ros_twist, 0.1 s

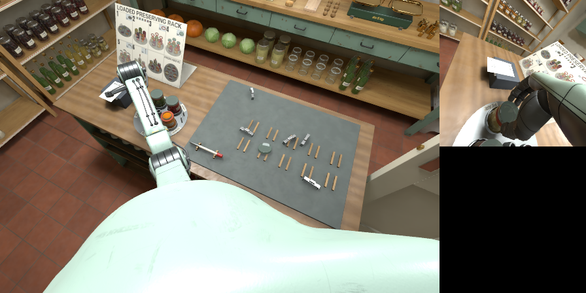R 808 145 101, -2 -1 -100, 98 19 -2, 51, tips 19 17 149, 31 87 150, 8 88 150, -13 51 67. Head -17 60. Camera 94 -19 796, 48 -14 -87, -29 -96 0

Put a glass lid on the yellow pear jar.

twist: {linear: {x: -0.004, y: 0.001, z: -0.037}, angular: {x: 0.00, y: 0.00, z: 0.00}}
gripper: {position: 0.036}
thumb: {thumb_x: -0.003, thumb_y: -0.013, thumb_z: 0.001}
index: {index_x: 0.000, index_y: 0.000, index_z: 0.000}
middle: {middle_x: 0.000, middle_y: 0.000, middle_z: 0.000}
ring: {ring_x: 0.000, ring_y: 0.000, ring_z: 0.000}
head: {pan: 0.00, tilt: 0.00}
